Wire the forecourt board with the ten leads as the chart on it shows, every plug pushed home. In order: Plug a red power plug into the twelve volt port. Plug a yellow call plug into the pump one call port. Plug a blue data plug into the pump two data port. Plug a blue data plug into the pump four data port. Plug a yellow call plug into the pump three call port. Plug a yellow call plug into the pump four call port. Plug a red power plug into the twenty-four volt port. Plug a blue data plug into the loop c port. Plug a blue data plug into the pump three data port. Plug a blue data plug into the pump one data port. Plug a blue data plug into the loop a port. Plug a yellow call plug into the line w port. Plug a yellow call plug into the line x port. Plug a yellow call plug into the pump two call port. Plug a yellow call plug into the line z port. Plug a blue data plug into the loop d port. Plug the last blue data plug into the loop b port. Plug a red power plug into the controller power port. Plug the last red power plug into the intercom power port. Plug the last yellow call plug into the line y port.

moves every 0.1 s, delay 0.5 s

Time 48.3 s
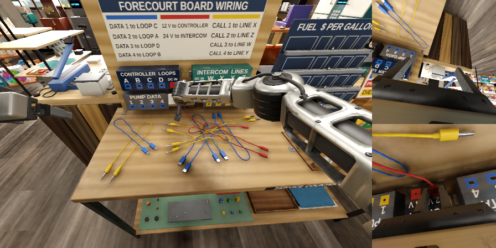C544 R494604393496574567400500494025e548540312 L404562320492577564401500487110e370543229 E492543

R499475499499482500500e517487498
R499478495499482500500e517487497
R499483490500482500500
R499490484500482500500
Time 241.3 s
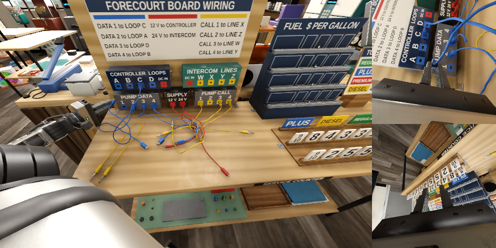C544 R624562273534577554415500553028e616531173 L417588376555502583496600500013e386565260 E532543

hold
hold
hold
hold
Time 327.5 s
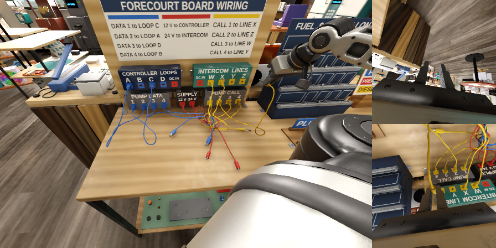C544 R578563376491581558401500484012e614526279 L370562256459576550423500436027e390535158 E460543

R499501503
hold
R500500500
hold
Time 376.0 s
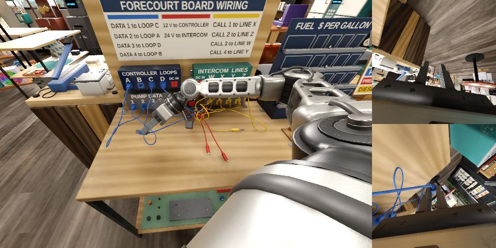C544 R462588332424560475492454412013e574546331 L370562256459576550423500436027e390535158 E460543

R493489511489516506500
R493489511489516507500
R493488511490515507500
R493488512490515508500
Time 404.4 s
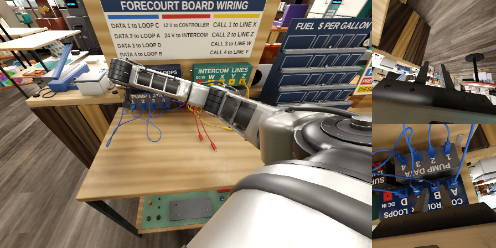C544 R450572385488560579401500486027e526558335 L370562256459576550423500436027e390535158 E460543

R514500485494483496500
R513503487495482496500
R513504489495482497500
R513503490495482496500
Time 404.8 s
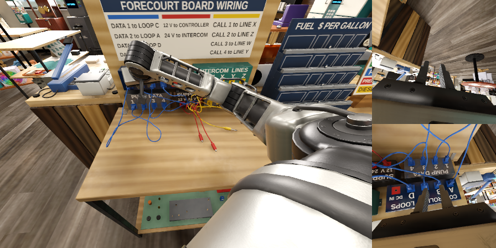C544 R458566374472569567408500462027e540557337 L370562256459576550423500436027e390535158 E460543

R512503490495482496500
R512504489496482495500
R512504489497482495500
R513504489497482495500
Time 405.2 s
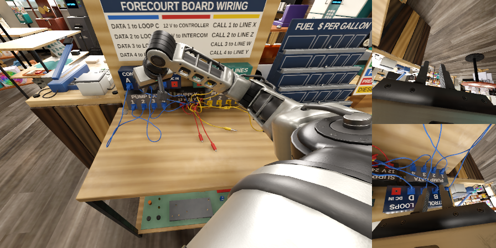C544 R465566366460576552421500439027e552555336 L370562256459576550423500436027e390535158 E460543

R513504490497483495500
R512504490497483494500
R512504490498482494500
R513504489498482494500
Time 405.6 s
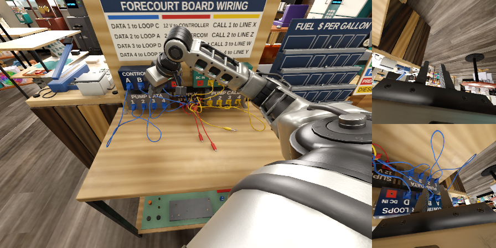C544 R470567362453582534440500420027e561553335 L370562256459576550423500436027e390535158 E460543

R513504489498482494500
R513503490499482494500
R512503490500482494500
R513504489500482494500
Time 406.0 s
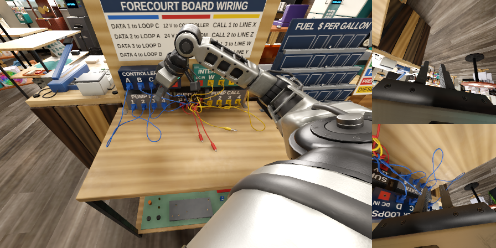C544 R476569357453587518464500407027e566552334 L370562256459576550423500436027e390535158 E460543

R513504489500482494500
R513504490501483494500
R512504490501483494500
R512505490501482494500
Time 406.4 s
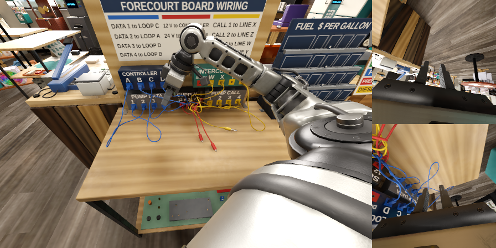C544 R481571353457590505487499401027e568550333 L370562256459576550423500436027e390535158 E460543

R512505492502482494500
R512507495502482495500
R510509498502482496500
R509510501502482496500
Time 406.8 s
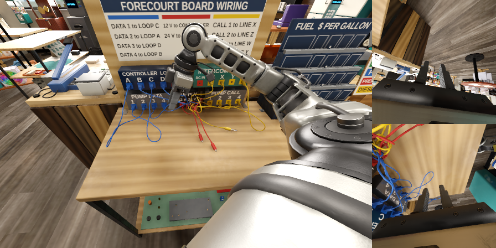C544 R487572348467594494518500402027e569550333 L370562256459576550423500436027e390535158 E460543

R509511503503482496500
R509512504503482496497
R509512505503482496500
R508511504504482497500
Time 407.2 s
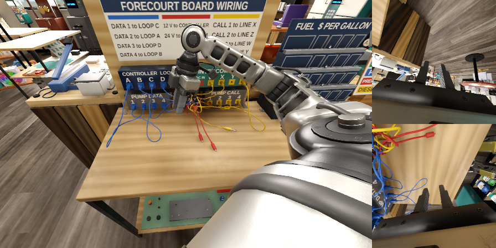C544 R492574344476596489540500409027e569549333 L370562256459576550423500436027e390535158 E460543

R508512504504482497500
R509512504504481497500
R509511505504481498500
R509511504504482498500
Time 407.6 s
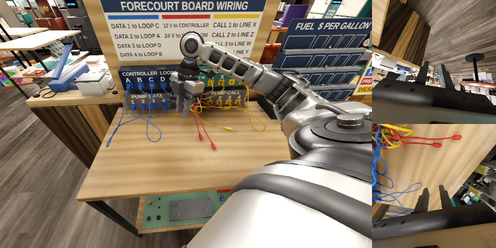C544 R496580345486598487567500425024e569550333 L370562256459576550423500436027e390535158 E460543

R509512504504482498500
R508512504504482498500
R508512505505482499500
R508512504505482499500
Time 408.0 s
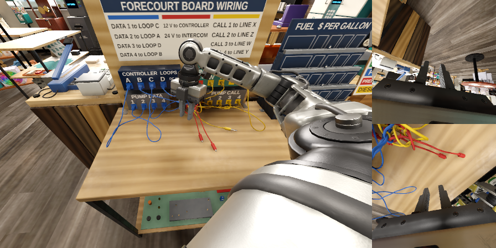C544 R500585347494599490585500447024e570551332 L370562256459576550423500436027e390535158 E460543

R508512504505482500500
R508514506504482500500
R507518507504482500500
R506520508504482500500
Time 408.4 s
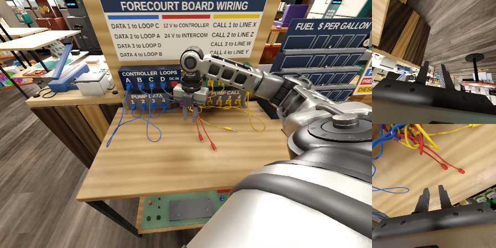C544 R504590349499600495596500472024e572551331 L370562256459576550423500436027e390535158 E460543

R505521509504483500500
R504519508503487501500
R502514505502491501500
R501507503501495500500
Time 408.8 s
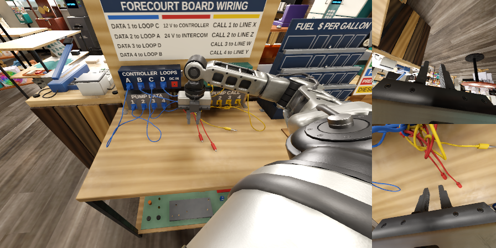C544 R507595351500600502600500499024e576550329 L370562256459576550423500436027e390535158 E460543

R500502501501498500500
hold
hold
hold
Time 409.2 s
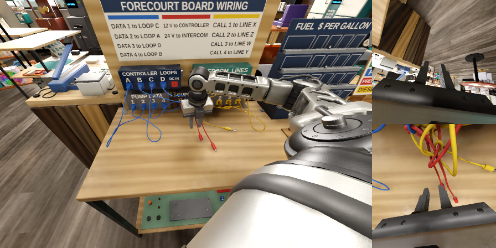C544 R510604354498600507597500524024e579551327 L370562256459576550423500436027e390535158 E460543

hold
R501501499
R503503497501499500500
R506507492502497501500
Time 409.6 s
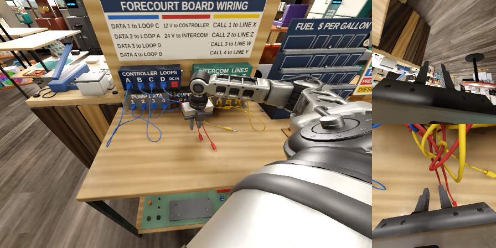C544 R510606355498600509596500529024e579551327 L370562256459576550423500436027e390535158 E460543

R509511488503495502500
R511514491503496501500
R511515496502497501500
R508514500
R505512501
R502508501
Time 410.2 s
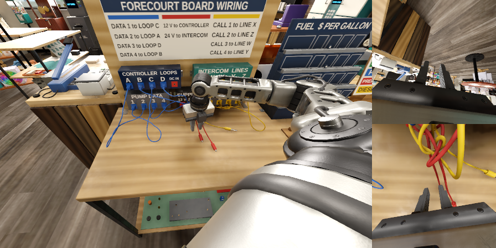C544 R511608353497599510595500530024e582550326 L370562256459576550423500436027e390535158 E460543

R501504501
R500502501
hold
hold
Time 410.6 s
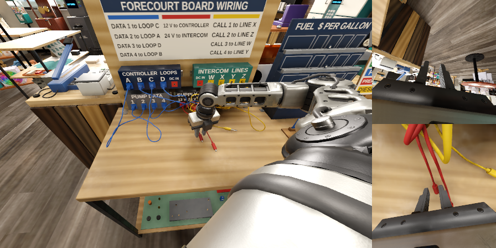C544 R516614351495599513594500535024e586547323 L370562256459576550423500436027e390535158 E460543

hold
R500502500
R500504500500500500476
hold
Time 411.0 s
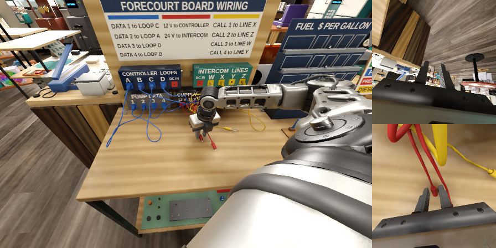C544 R516616352495599513594500535024e586548323 L370562256459576550423500436027e390535158 E460543

hold
hold
hold
hold
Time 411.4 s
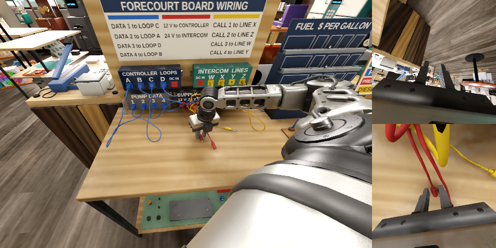C544 R516617352495599513594500535024e586548323 L370562256459576550423500436027e390535158 E460543

R498496500499502499500
R495491499498503499500
R490483498497506499500
R487477497496509499500
R485476497495513499500
R485480498495517499500e484504510
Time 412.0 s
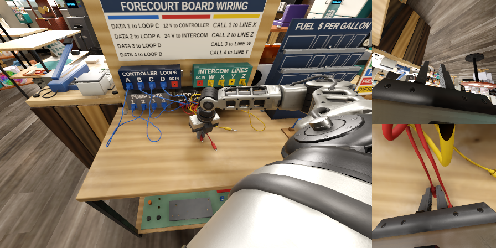C544 R516617352495599513594500535013e586548323 L370562256459576550423500436027e390535158 E460543

R487485500495518499500
R488488500494518499500
R488489500494518500500
R488490500495518501500
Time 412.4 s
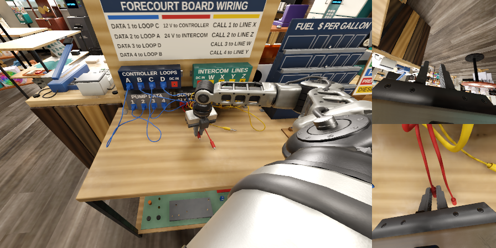C544 R512611351498600509597500526013e583550325 L370562256459576550423500436027e390535158 E460543

R489490500495518501500
R489490499495518501500
R488490500495518501500
R489490500495518502500
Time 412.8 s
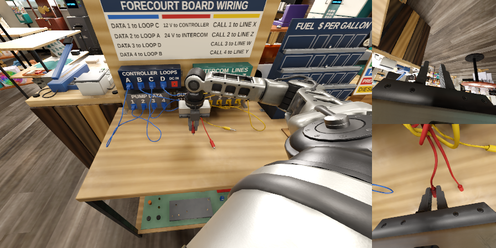C544 R507603350500600501600500500013e576552329 L370562256459576550423500436027e390535158 E460543

R489491500495518502500
R489491501496518502500
R489490501496518503500
R490490503496519503500
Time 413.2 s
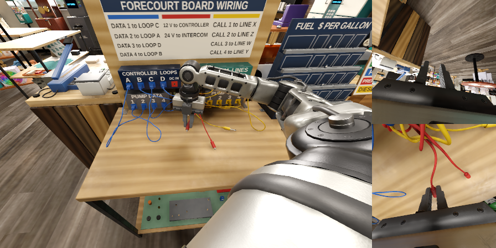C544 R502599350498600494597500476013e570553331 L370562256459576550423500436027e390535158 E460543

R491492505497519503500
R492493507498518503500
R494494508498518502500
R494494509498519502500
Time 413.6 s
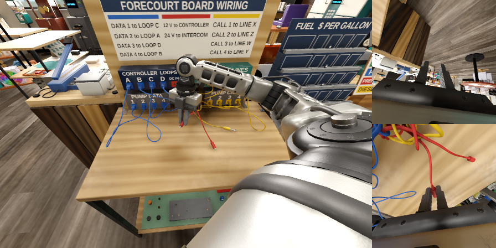C544 R496594350492599487585500448013e567554333 L370562256459576550423500436027e390535158 E460543

R494494510499519502500
R495494511500519502500
R495494510499519502500
R495494510499518502500
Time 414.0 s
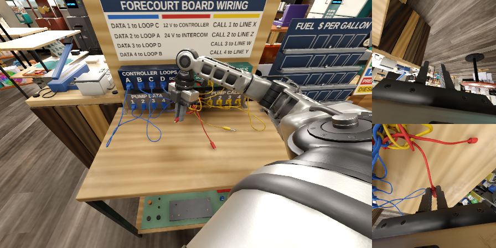C544 R493591352485598486569500428013e566554333 L370562256459576550423500436027e390535158 E460543

R494493510500518502500
R494493510500519502500
R495494510500519503500
R495494510500519503500
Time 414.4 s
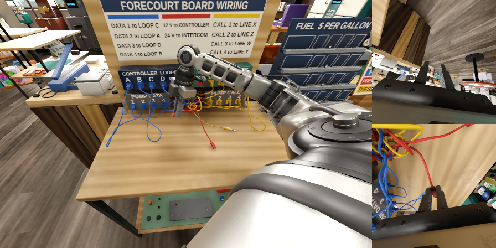C544 R490588356478597489546500411013e566554333 L370562256459576550423500436027e390535158 E460543

R495494510500519502500
R495493510500518502500
R496494511500518502500
R497494511500519502500
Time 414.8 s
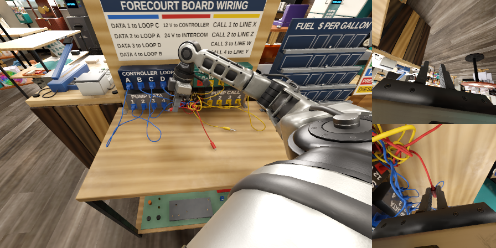C544 R488585360473596495519500402013e565554333 L370562256459576550423500436027e390535158 E460543

R498495510500519501500
R499495510501519500500
R501496510501519500500
R502495511500519500500e497496502
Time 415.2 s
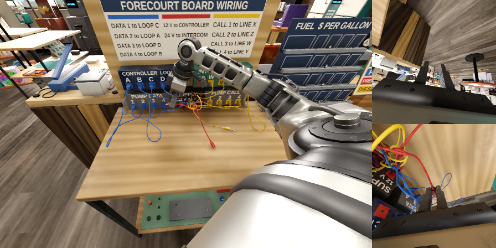C544 R486583365469595504487500401013e564554334 L370562256459576550423500436027e390535158 E460543

R502495511500519500500e495495503
R501495510500519500500
R501496510500519500500
R501496511500519500500
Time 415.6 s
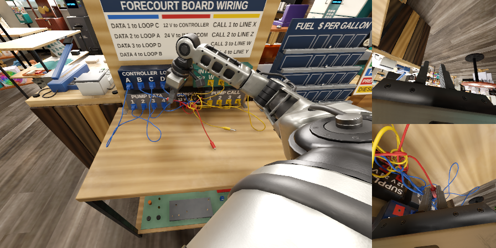C544 R485580369469594512463500407013e563554334 L370562256459576550423500436027e390535158 E460543

R502496511500519500500
R502495511500519500500
R502495510500519500500
R502496510500519500500
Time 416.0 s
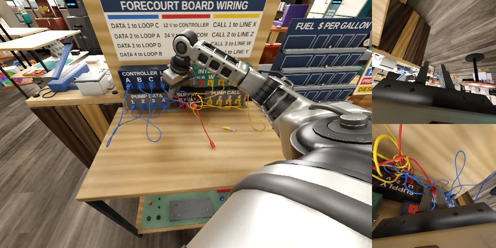C544 R485578375475594522435500424013e561553335 L370562256459576550423500436027e390535158 E460543

R501496511500518500500
R502497512500518500500
R502497512501518500500
R502498511501517500500
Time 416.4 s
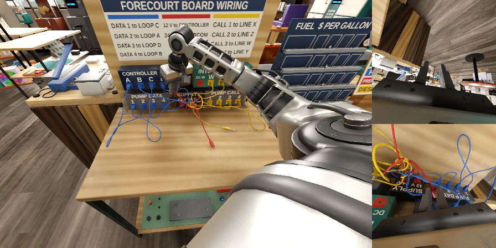C544 R486576379482594528416500446013e557552336 L370562256459576550423500436027e390535158 E460543

R501499508500513500500
R501499506500508500500
R500499503500504500500
hold
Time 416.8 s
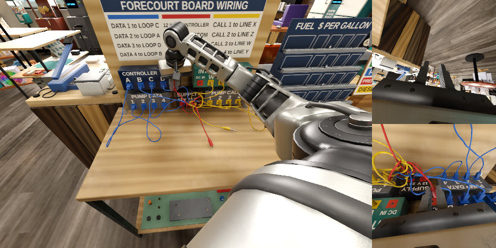C544 R487575384490594531404499472013e552552337 L370562256459576550423500436027e390535158 E460543

hold
hold
hold
R500501500
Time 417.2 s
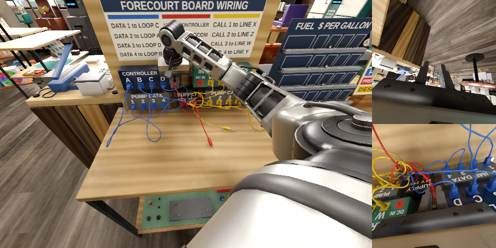C544 R488574388497594533400500491013e548551338 L370562256459576550423500436027e390535158 E460543

R500502500501500500500
R499504501502500500500
R498506503503501500500
R498506505503501500500
R499504507502500500500
R499502509501500500500
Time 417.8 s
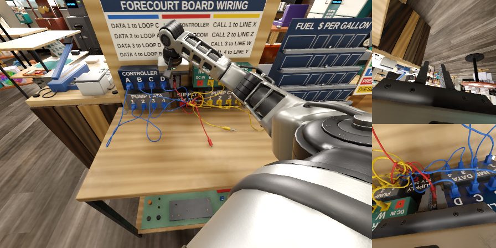C544 R488574388497594533400500492013e547551338 L370562256459576550423500436027e390535158 E460543

R499501510501500500500
R499501510
R499500511502500501500
R499500511
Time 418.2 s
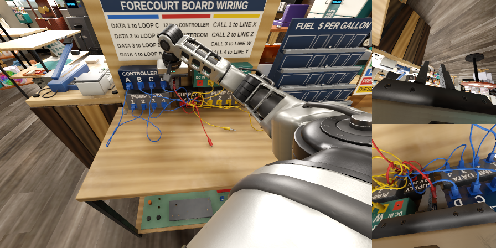C544 R487577390497593537400500493013e548552338 L370562256459576550423500436027e390535158 E460543

R499500511
R499500509
hold
hold
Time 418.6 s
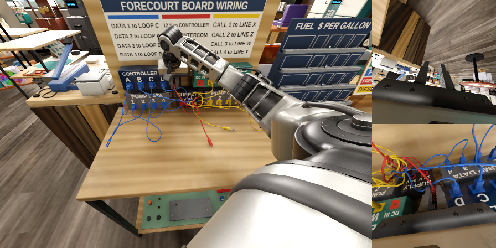C544 R487577393498593537400500493013e546552338 L370562256459576550423500436027e390535158 E460543

hold
R499500507
R499500505
R499499503
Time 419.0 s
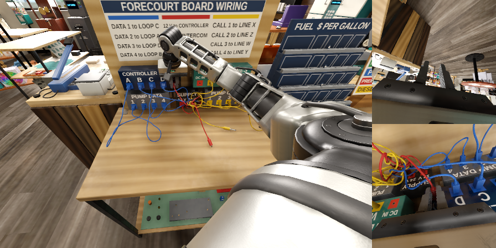C544 R487577395498593537400500493013e545552339 L370562256459576550423500436027e390535159 E460543

R499499502501500501500
hold
hold
R499499502501500500512
hold
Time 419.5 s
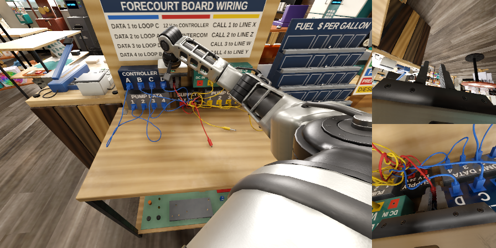C544 R487577394498593538400500493013e545552338 L370562256459576550423500436027e390535158 E460543

hold
hold
R501498498500499500500
R501494495500498500500
R502488489499495500500
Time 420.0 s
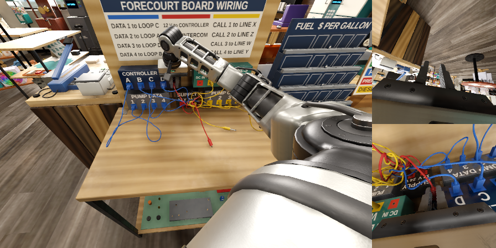C544 R487577394498592538400500493018e545552338 L370562256459576550423500436027e390535158 E460543

R504482483499490500500
R505482480499486500500
R506487481498483500500
R507492484498482499500e519495498
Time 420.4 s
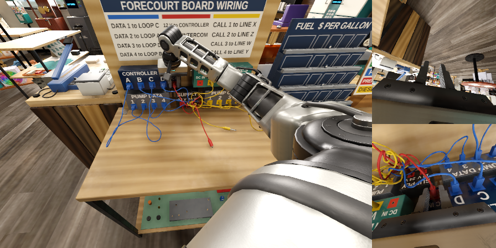C544 R487577394497592539400500493025e546552338 L370562256459576550423500436027e390535158 E460543

R508494485498481499500e518494498
R507495485498481499500
R507495485498481499500
R507495485498482499500
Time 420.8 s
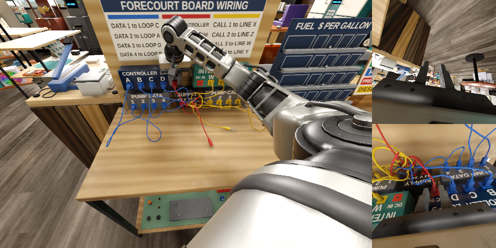C544 R488570388492593537402500479025e550550338 L370562256459576550423500436027e390535158 E460543

R507496485498482499500
R508497486498481498500
R508497486498481498500
R508499487498482498500
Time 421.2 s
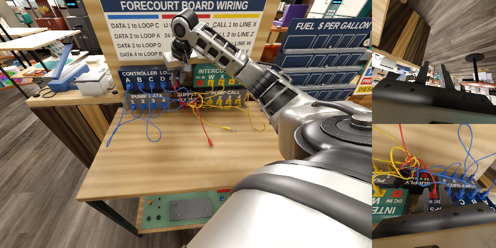C544 R491567381484594531412500453025e558549337 L370562256459576550423500436027e390535158 E460543

R508502488498482498500
R508504488498482498500
R508505488498482497500
R509505489499482497500
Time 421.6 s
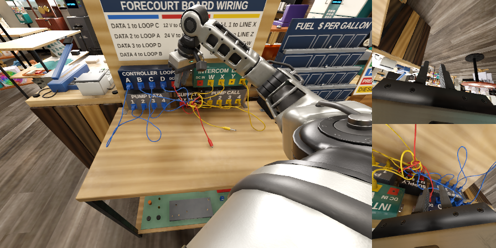C544 R494565374478595523429500430025e564548335 L370562256459576550423500436027e390535158 E460543

R509505489499481497500
R509505489499481497500
R508505489499482497500
R509505489499482497500
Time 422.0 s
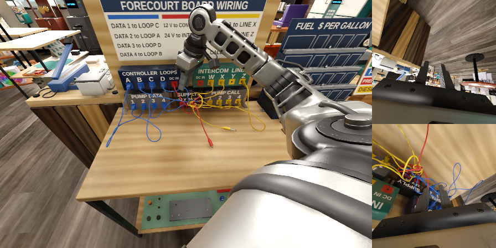C544 R498566369475596514451500413025e569547334 L370562256459576550423500436027e390535158 E460543

R509505489500482496500
R509505488500482497500
R509505489500481497500
R509505489500481497500
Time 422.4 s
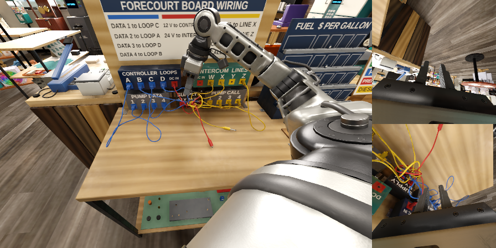C544 R502568364477597505477500403025e572547332 L370562256459576550423500436027e390535158 E460543

R508505489501482497500
R509505489501482497500
R509505488501482497500
R509505489501482497500
